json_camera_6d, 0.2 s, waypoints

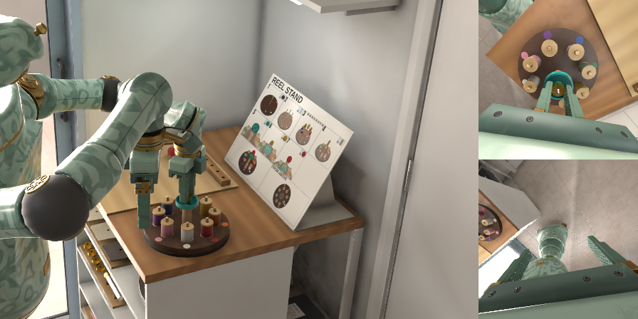R -168 79 1354, -5 88 47, 5 48 -88, 110. L -131 89 1879, -5 88 47, 40 -42 82, 24. Base. Camera 1086, 5 -88 -47
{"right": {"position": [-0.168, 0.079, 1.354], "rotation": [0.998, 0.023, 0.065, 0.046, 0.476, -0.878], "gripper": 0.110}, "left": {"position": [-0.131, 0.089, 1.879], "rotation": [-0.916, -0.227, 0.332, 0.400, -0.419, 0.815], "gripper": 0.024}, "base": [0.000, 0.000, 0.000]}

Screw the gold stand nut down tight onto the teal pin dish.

{"right": {"position": [-0.168, 0.079, 1.354], "rotation": [0.998, 0.023, 0.065, 0.046, 0.477, -0.878], "gripper": 0.110}, "left": {"position": [-0.131, 0.089, 1.878], "rotation": [-0.910, -0.233, 0.343, 0.412, -0.414, 0.812], "gripper": 0.000}, "base": [0.000, 0.000, 0.000]}
